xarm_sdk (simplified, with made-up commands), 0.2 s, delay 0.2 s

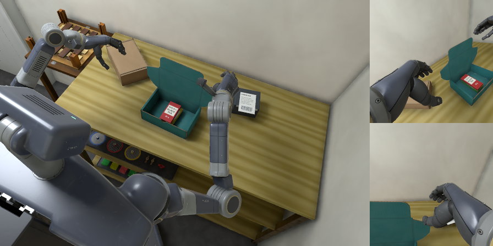R 626 -219 277, 50 45 -74, 86 -36 36, 55, tips 15 12 124, 21 82 125, 4 82 125, -12 83 122, -27 84 109. L 550 200 271, 9 -48 -87, -91 31 -26, 75, tips 15 -2 124, 21 -91 125, 4 -91 125, -13 -92 122, -28 -93 108. Base. Camera -64 -339 1053, 50 17 -85, 42 -91 7
right.set_servo_cartesian([625.7, -219.3, 276.9, 154.1, -34.7, 82.5])
right.set_gripper_position(485)
right.move_thumb(15.2, 12.2, 124.3)
right.move_index(20.7, 81.7, 125.4)
right.move_middle(4.4, 82.1, 125.5)
right.move_ring(-12.2, 82.9, 121.9)
right.move_little(-27.4, 84.2, 109.2)
left.set_servo_cartesian([550.3, 200.1, 270.9, -163.2, -24.0, -116.0])
left.set_gripper_position(660)
left.move_thumb(15.4, -1.9, 124.4)
left.move_index(21.2, -91.5, 125.5)
left.move_middle(4.0, -91.4, 125.3)
left.move_ring(-12.8, -92.1, 121.7)
left.move_little(-27.6, -93.3, 107.7)
base.move(0.0, 0.0, 0.0)

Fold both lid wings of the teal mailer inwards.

right.set_servo_cartesian([626.7, -220.2, 276.1, 154.2, -34.8, 82.4])
right.set_gripper_position(489)
right.move_thumb(14.9, 11.8, 124.4)
right.move_index(20.7, 81.4, 125.5)
right.move_middle(4.4, 81.9, 125.1)
right.move_ring(-12.2, 82.7, 121.9)
right.move_little(-27.5, 84.5, 109.3)
left.set_servo_cartesian([613.9, 139.8, 276.7, -156.9, -31.4, -94.6])
left.move_thumb(15.4, -1.7, 124.5)
left.move_index(21.2, -91.5, 125.4)
left.move_middle(4.1, -91.5, 125.3)
left.move_ring(-12.8, -91.5, 121.7)
left.move_little(-27.6, -93.4, 107.9)
base.move(0.2, -0.1, 0.0)
